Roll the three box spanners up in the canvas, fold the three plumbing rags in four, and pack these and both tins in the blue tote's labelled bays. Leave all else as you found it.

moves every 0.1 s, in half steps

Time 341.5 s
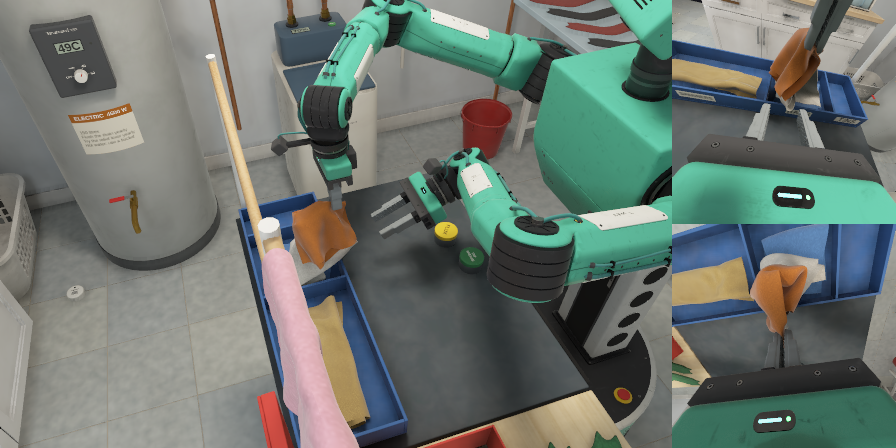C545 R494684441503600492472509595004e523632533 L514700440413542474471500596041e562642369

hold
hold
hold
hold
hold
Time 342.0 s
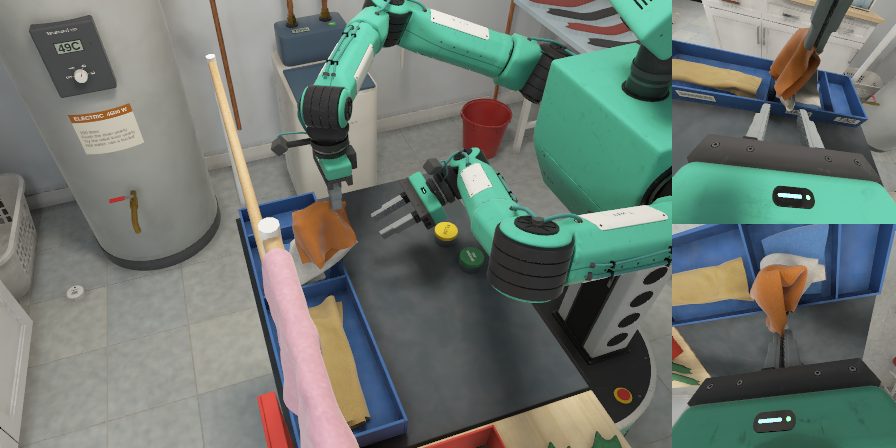C545 R494684441503600492472509595004e523632533 L514700440413542474471500596041e562642369

hold
L500500497497498500500
L497502497492494499497
L492504496486490498500
R501498502 L488506494482484497500
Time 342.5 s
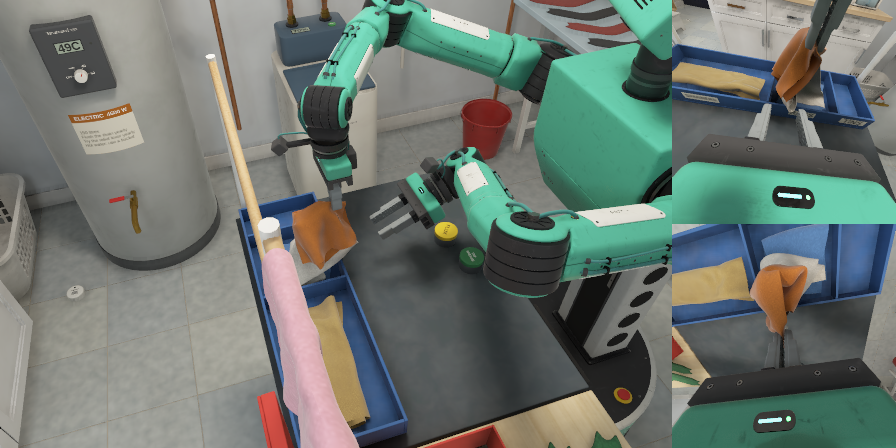C545 R494684441503600492472509595004e523632533 L512701439415541468467505594038e561642372

L485506491479482496500
L487506493478482498500e486496547
L487508493478482498500e490480557
L488506494480484498500e493472562
L491502495485488497500e496478547
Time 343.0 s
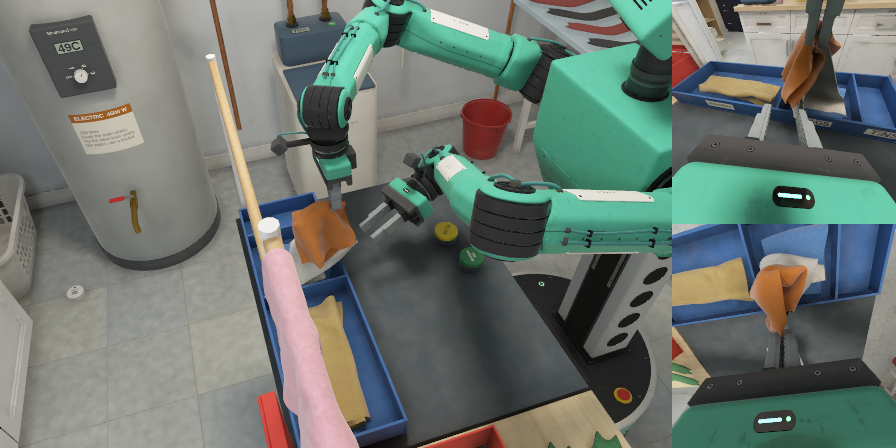C545 R494684441503600492472509595004e523632533 L508703437423535447453524585038e558639386

L496502495490492498500e498488532
L500500497
L502498499
hold
hold
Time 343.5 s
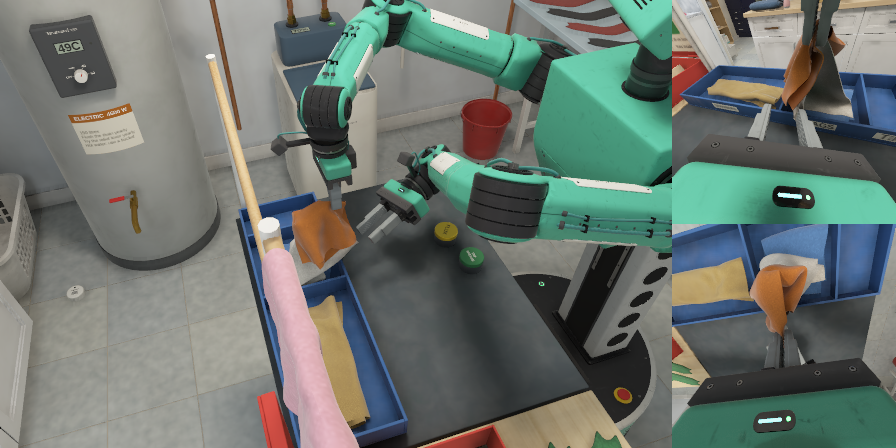C545 R494684441503600491472509595004e523632533 L507703437425533443450528582038e558637390

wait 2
L500500497
L499500496
L494502492
L491504489
L490504488
